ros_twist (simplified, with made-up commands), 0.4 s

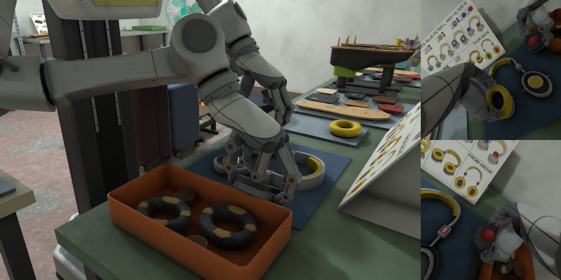R 652 -197 51, -1 0 -100, 100 1 -1, 69, tips 12 9 134, 26 92 136, 6 95 135, -11 47 60. L 539 8 77, 0 0 -100, -100 -2 0, 64, tips 12 -12 134, 25 -92 136, 7 -92 135, -11 -44 71. Base. Camera 860 -575 310, -57 72 -39, 78 62 0

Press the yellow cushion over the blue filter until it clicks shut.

right_twist: {linear: {x: 0.000, y: 0.000, z: 0.000}, angular: {x: 0.00, y: 0.00, z: 0.00}}
right_gripper: {position: 0.054}
right_thumb: {thumb_x: 0.000, thumb_y: 0.000, thumb_z: -0.001}
right_index: {index_x: 0.000, index_y: 0.000, index_z: 0.000}
right_middle: {middle_x: 0.000, middle_y: 0.000, middle_z: 0.000}
right_ring: {ring_x: 0.000, ring_y: 0.000, ring_z: 0.000}
left_twist: {linear: {x: -0.001, y: 0.000, z: -0.011}, angular: {x: 0.00, y: 0.00, z: 0.00}}
left_gripper: {position: 0.052}
left_thumb: {thumb_x: 0.001, thumb_y: -0.011, thumb_z: 0.000}
left_index: {index_x: 0.000, index_y: 0.005, index_z: 0.000}
left_middle: {middle_x: 0.000, middle_y: 0.005, middle_z: 0.000}
left_ring: {ring_x: 0.000, ring_y: 0.001, ring_z: 0.000}
cmd_vel: {linear: {x: 0.000, y: 0.000}, angular: {z: 0.000}}
